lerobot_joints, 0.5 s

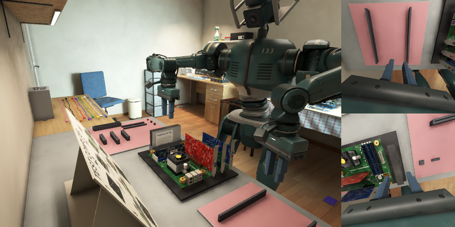R joints 81 59 -82 120 -94 93 78, 390 -235 175, 1 -1 -100, -29 -96 1, 45. L joints 106 43 -123 98 -80 68 18, 476 229 129, -1 1 -100, -52 -85 0, 24. Torso joints 420. Base. Camera 1000 319 443, -71 -63 -31, -66 75 1
{"right_j1.pos": 81.2, "right_j2.pos": 59.0, "right_j3.pos": -82.0, "right_j4.pos": 120.2, "right_j5.pos": -94.3, "right_j6.pos": 92.9, "right_j7.pos": 77.7, "right_grip.pos": 41, "left_j1.pos": 106.3, "left_j2.pos": 42.6, "left_j3.pos": -123.1, "left_j4.pos": 97.8, "left_j5.pos": -80.2, "left_j6.pos": 67.6, "left_j7.pos": 18.1, "left_grip.pos": 22, "t1.pos": 419.7, "forward.pos": 0.0, "left.pos": 0.0, "turn_left.pos": 0.0}

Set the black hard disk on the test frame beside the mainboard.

{"right_j1.pos": 86.7, "right_j2.pos": 65.7, "right_j3.pos": -75.5, "right_j4.pos": 135.5, "right_j5.pos": -83.1, "right_j6.pos": 99.5, "right_j7.pos": 87.1, "right_grip.pos": 63, "left_j1.pos": 106.0, "left_j2.pos": 42.5, "left_j3.pos": -123.2, "left_j4.pos": 97.7, "left_j5.pos": -80.4, "left_j6.pos": 67.3, "left_j7.pos": 18.2, "left_grip.pos": 22, "t1.pos": 422.0, "forward.pos": 0.0, "left.pos": 0.0, "turn_left.pos": 0.0}
